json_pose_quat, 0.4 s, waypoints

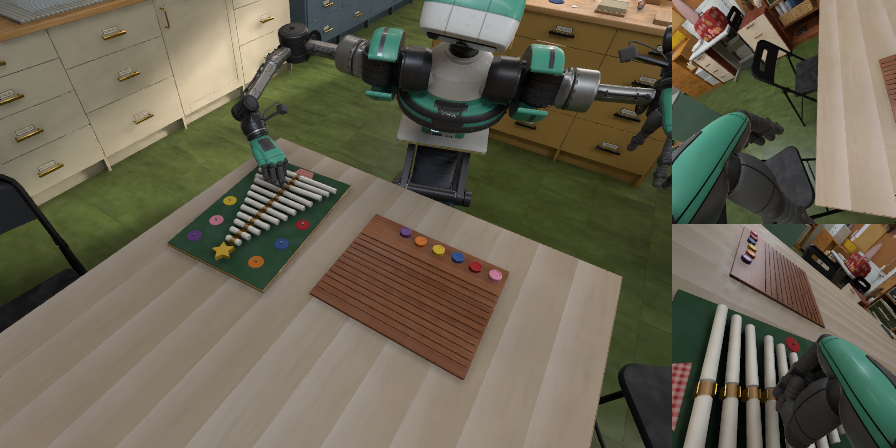R 402 -420 52, 10 13 -99, 61 77 16, 0, tips 21 44 80, 17 47 124, 6 44 74, -10 40 66, -23 39 60. L 454 367 319, 0 0 -100, -98 -18 0, 96, tips 15 12 123, 21 -106 124, 4 -106 125, -13 -107 122, -28 -104 102. Base. Camera 1214 -52 760, -69 -17 -70, -26 97 2
{"right": {"position": [0.402, -0.420, 0.052], "rotation": [0.028, 0.327, 0.941, 0.078], "gripper": 0.000, "thumb": [0.021, 0.044, 0.080], "index": [0.017, 0.047, 0.124], "middle": [0.006, 0.044, 0.074], "ring": [-0.010, 0.040, 0.066], "little": [-0.023, 0.039, 0.060]}, "left": {"position": [0.454, 0.367, 0.319], "rotation": [0.000, 0.770, -0.638, 0.002], "gripper": 0.096, "thumb": [0.015, 0.012, 0.123], "index": [0.021, -0.106, 0.124], "middle": [0.004, -0.106, 0.125], "ring": [-0.013, -0.107, 0.122], "little": [-0.028, -0.104, 0.102]}, "base": [0.000, 0.000, 0.000]}

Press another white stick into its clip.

{"right": {"position": [0.404, -0.421, 0.038], "rotation": [0.030, 0.327, 0.941, 0.077], "thumb": [0.022, 0.044, 0.080], "index": [0.017, 0.048, 0.125], "middle": [0.006, 0.044, 0.075], "ring": [-0.010, 0.040, 0.067], "little": [-0.022, 0.039, 0.060]}, "left": {"position": [0.453, 0.366, 0.318], "rotation": [0.000, 0.770, -0.638, 0.001]}}
